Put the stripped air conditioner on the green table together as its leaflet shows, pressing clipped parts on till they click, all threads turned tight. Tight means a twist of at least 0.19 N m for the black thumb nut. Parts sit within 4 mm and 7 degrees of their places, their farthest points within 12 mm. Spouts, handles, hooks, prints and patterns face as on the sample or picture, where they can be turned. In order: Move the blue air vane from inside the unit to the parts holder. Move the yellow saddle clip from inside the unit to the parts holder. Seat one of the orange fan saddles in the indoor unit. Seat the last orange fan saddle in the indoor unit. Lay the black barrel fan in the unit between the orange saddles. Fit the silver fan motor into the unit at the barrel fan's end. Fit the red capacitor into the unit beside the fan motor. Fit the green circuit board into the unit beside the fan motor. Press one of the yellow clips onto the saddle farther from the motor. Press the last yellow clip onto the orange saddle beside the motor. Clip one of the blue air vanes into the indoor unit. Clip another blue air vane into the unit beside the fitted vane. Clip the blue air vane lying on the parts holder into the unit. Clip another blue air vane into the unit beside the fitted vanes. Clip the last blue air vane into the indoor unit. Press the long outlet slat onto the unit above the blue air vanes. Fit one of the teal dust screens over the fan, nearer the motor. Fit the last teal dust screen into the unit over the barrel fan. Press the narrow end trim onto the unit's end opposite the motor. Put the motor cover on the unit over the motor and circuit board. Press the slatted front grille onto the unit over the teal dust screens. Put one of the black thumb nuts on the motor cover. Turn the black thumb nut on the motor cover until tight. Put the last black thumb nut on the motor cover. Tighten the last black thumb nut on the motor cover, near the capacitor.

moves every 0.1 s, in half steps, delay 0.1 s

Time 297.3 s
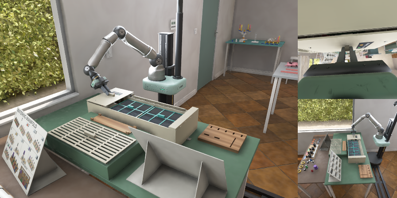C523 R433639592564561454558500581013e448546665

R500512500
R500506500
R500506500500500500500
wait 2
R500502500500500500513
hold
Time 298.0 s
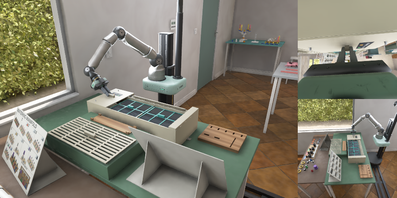C523 R433640592564562454558500581013e448546665

R500500500
hold
R500498500
hold
hold
R500486500
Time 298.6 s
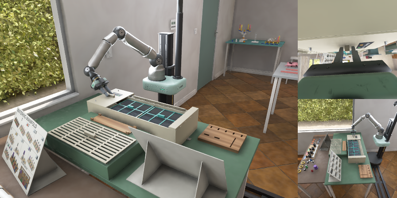C523 R433640592564562454558500581026e448546665

R500470498500500500503
R498452488502504500500
R497442472506512502508
R496456438510524506500
R494478404514536511516
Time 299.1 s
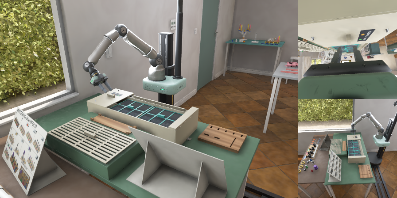C523 R432629587560564452564499577037e454540664

R490492390516542513500
R490496390516544513531
R488506389512548510500
R488516387508550510518
R488522389506552510500
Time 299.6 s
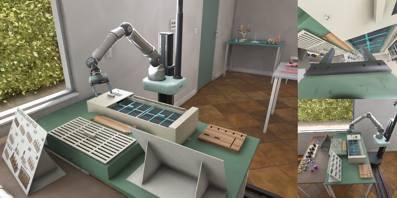C523 R430628557530576442590498544098e465539649

R488524391502552510500
R486524391496552510500
R486526391494552508500
R488524391490552506500
R488522391486550507500
